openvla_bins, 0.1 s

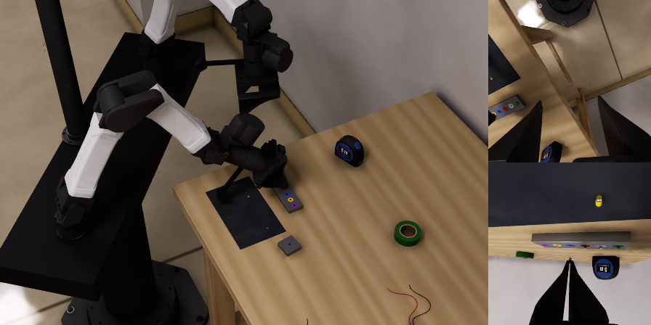R 96 56 1962, 84 31 43, -9 -72 69, 2. L -8 -150 2028, 6 69 72, -8 -71 70, 75. Camera 1497, -3 -69 -72

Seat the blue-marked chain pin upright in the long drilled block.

128 130 129 128 129 126 0 128 128 128 128 128 128 255
